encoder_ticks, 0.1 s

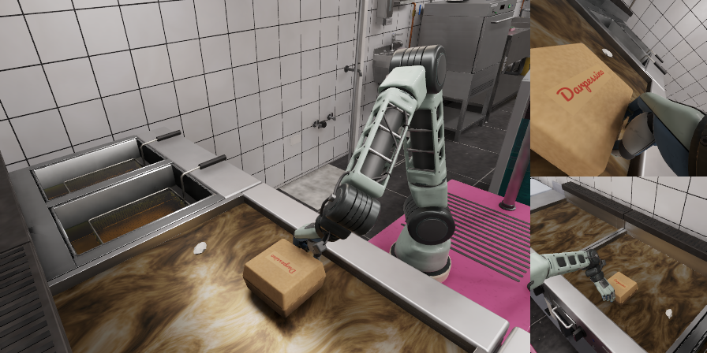R joints 52 10 64 117 -49 73 120, 733 -130 35, 1 0 -100, 5 -100 0, 17, tips 13 19 104, 13 59 105, 5 37 62, -8 34 55, -18 33 50. Camera 1174 307 617, -53 -69 -49, -77 63 -6
2640,2164,2773,3383,1495,2875,3418,17,13,19,104,13,59,105,5,37,62,-8,34,55,-18,33,50

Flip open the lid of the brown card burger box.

2644,2156,2774,3376,1504,2878,3405,16,13,19,105,12,59,105,5,37,63,-8,34,54,-17,33,50
